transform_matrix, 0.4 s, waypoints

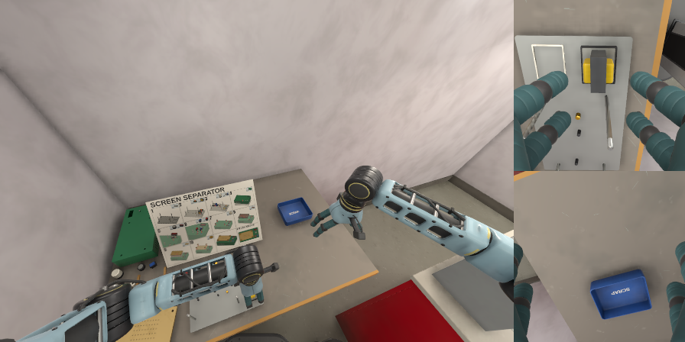R 418 -259 267, 0 0 -100, 0 100 0, 112, tips 19 -66 131, 19 66 131, -19 66 131, -19 -66 131. L 290 20 113, 0 -1 -100, -95 -30 0, 46, tips 19 31 131, 19 -31 131, -19 -32 131, -19 31 131. Base. Head 0 43. Camera 136 -1 792, 73 0 -68, 0 -100 0
right matrix: -1.000 -0.002 -0.001 0.418 -0.002 1.000 0.000 -0.259 0.001 0.000 -1.000 0.267; gripper: 0.112; thumb: 0.019 -0.066 0.131; index: 0.019 0.066 0.131; middle: -0.019 0.066 0.131; ring: -0.019 -0.066 0.131
left matrix: 0.304 -0.953 0.003 0.290 -0.953 -0.304 -0.006 0.020 0.007 -0.001 -1.000 0.113; gripper: 0.046; thumb: 0.019 0.031 0.131; index: 0.019 -0.031 0.131; middle: -0.019 -0.032 0.131; ring: -0.019 0.031 0.131
base: 0.000 0.000 0.000
head: 0.000 0.751

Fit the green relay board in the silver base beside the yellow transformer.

right matrix: -1.000 -0.002 0.000 0.418 -0.002 1.000 -0.001 -0.259 0.000 -0.001 -1.000 0.267
left matrix: 0.266 -0.964 0.021 0.326 -0.959 -0.267 -0.100 0.017 0.102 0.006 -0.995 0.142; index: 0.019 -0.032 0.131
